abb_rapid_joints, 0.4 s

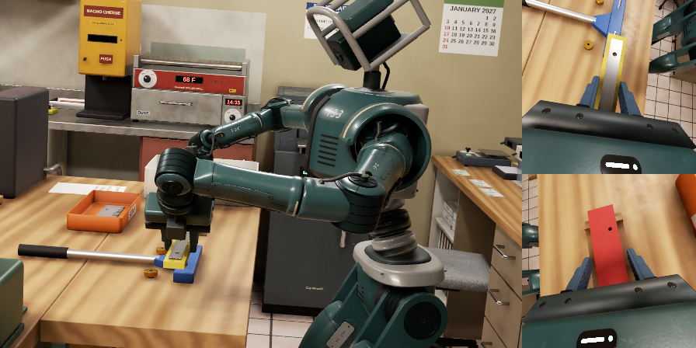R joints 69 78 -85 118 -69 49 -54, 388 -213 29, 12 65 -75, 98 -17 0, 63. L joints 64 66 -56 77 -61 98 -86, 458 353 108, -11 -65 -76, -99 17 1, 35. Torso joints 384. Base. Camera 565 1830 518, -16 -97 -18, -99 15 7
T_ROB_R: MoveAbsJ [68.8,77.6,-84.9,118.1,-68.5,48.8,-54.0], vmax, fine, tool0;
T_ROB_R: g_MoveTo 62.8;
T_ROB_L: MoveAbsJ [64.5,65.7,-55.6,76.8,-61.2,98.0,-86.4], vmax, fine, tool0;
T_ROB_L: g_MoveTo 34.6;
Set_torso [384.2];
Set_base [0.0,0.0,0.0];

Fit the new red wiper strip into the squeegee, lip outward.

T_ROB_R: MoveAbsJ [68.8,77.6,-84.9,118.1,-68.5,48.9,-54.0], vmax, fine, tool0;
T_ROB_R: g_MoveTo 44.8;
T_ROB_L: g_MoveTo 24.9;
Set_base [-0.3,-0.2,0.0];
